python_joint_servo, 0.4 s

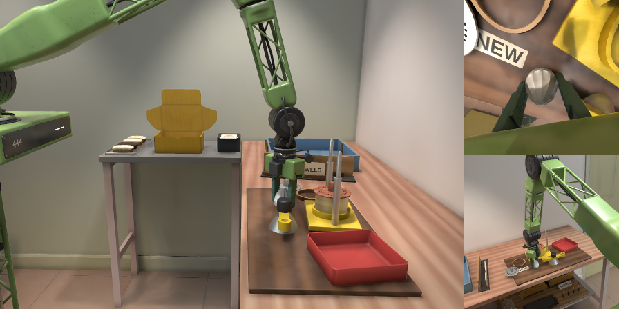R joints -7 59 105 0 17 -33, 846 94 844, 0 0 -100, 64 -77 0, 52. Torso joints 816. Base. Camera 734 -918 1237, -4 97 -24, 100 4 0
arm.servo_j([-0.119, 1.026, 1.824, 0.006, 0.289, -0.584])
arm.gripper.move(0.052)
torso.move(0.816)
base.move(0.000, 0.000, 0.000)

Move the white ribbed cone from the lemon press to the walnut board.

arm.servo_j([-0.118, 1.039, 1.822, 0.006, 0.277, -0.584])
arm.gripper.move(0.042)
